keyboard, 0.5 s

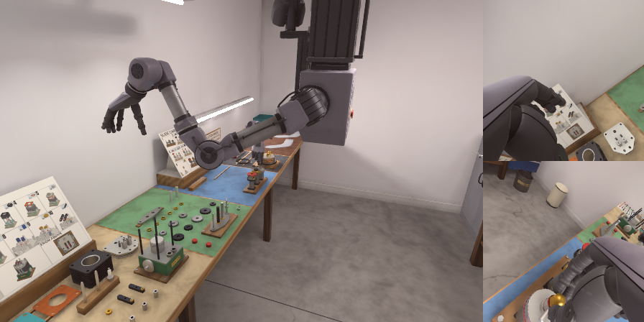R 124 668 1776, 0 100 0, -9 0 -100, 14, tips 15 29 125, 21 59 126, 5 58 126, -11 40 66, -27 38 60. L -378 248 970, 0 100 0, 93 0 -38, 96, tips 15 12 123, 26 -105 124, 5 -106 125, -16 -106 122, -40 -102 103. Base. Camera 1618, 0 35 94, 100 0 0

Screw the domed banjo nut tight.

R> a1 f1 w1 e35 x14 thumb 1 13 -4 index -1 -11 -2 middle 0 -2 -2 ring 0 -1 -3 little 0 0 -2
